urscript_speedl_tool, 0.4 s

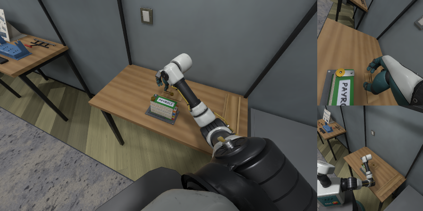R 30 497 552, 0 100 0, -54 0 84, 36, tips 14 21 125, 24 73 125, 6 72 126, -10 40 66, -22 39 60. Base. Head -34 49. Camera 660, 1 77 64, 100 -1 0

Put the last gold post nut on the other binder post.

speedl(in_tool([-0.098, 0.032, 0.023, 0.00, 0.00, 0.63]), a=5)
rq_move(159)
set_thumb([0.000, 0.000, 0.000])
set_index([0.000, 0.000, 0.000])
set_middle([0.000, 0.000, 0.000])
set_ring([0.000, 0.000, 0.000])
set_little([0.000, 0.000, 0.000])
set_base([0.000, 0.000, 0.000])
set_head([0.00, 0.00])
